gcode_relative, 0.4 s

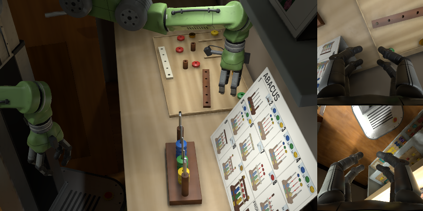R 168 -185 64, 0 0 -100, 46 89 0, 30, tips 18 -23 146, 18 23 147, -18 23 147, -18 -23 147. L 607 213 122, -1 -1 -100, 3 100 -1, 35, tips 18 26 147, 18 -26 146, -18 -26 146, -18 26 146. Base. Camera 721 -854 982, -24 71 -66, 96 29 -4

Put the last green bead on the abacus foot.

T1 G91 G1 X0.2 Y0.4 Z0.1 A0.0 B0.0 C0.0 S30.1
T2 G91 G1 X29.1 Y74.6 Z-51.5 A0.2 B-0.2 C18.9 S35.7
